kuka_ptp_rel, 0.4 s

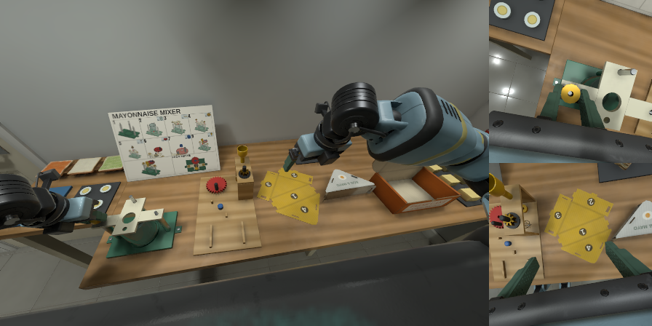R joints 88 56 -67 127 -104 96 61, 415 -236 249, 33 3 -94, 11 -99 1, 109. L joints 96 82 -97 130 -114 71 55, 383 377 146, 34 3 -94, 6 -100 -1, 29. Torso joints 511. Base. Head -8 44. Camera 103 -11 580, 71 -10 -70, -14 -99 0

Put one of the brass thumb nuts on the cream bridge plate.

R: PTP_REL {A1 0.02, A2 -0.08, A3 -0.02, A4 -0.13, A5 -0.02, A6 0.01, A7 -0.06}
L: PTP_REL {A1 -0.65, A2 -0.12, A3 -0.20, A4 -0.25, A5 -0.63, A6 -0.60, A7 0.14}
L: GRIP(17.5)
